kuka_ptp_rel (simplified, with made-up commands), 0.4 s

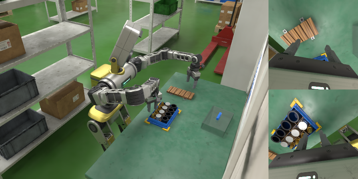R joints 114 9 -103 115 -72 72 -50, 294 27 121, 0 0 -100, -51 -86 -1, 40. L joints 85 73 -73 92 91 -104 -113, 423 425 143, -3 -3 -100, 74 -67 0, 86. Torso joints 389. Base. Camera 758 -1018 1059, -41 71 -57, 86 51 1

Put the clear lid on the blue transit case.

R: PTP_REL {A1 3.25, A2 17.95, A3 -0.54, A4 11.78, A5 0.92, A6 3.14, A7 -5.89}
L: PTP_REL {A1 2.22, A2 -7.11, A3 -2.53, A4 -7.52, A5 1.69, A6 0.94, A7 16.60}
